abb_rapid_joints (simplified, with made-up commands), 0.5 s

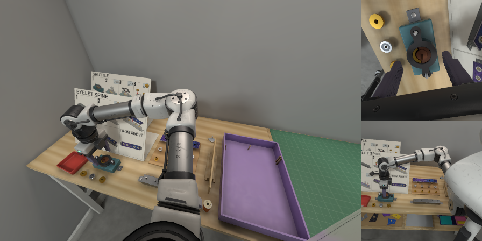R joints 30 104 -97 105 -78 80 18, 700 187 78, 1 0 -100, 82 -57 1, 66. Torso joints 591. Base. Camera 250 -28 591, 71 -25 -65, -33 -94 0
MoveAbsJ [29.6,104.0,-96.5,104.6,-78.3,80.4,18.1], v10, fine, tool0;
g_MoveTo 66.3;
Set_torso [591.1];
Set_base [0.0,0.0,0.0];

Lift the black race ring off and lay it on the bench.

MoveAbsJ [29.4,103.2,-97.7,104.7,-79.7,79.4,18.4], v20, fine, tool0;
Set_base [0.0,-0.1,0.0];
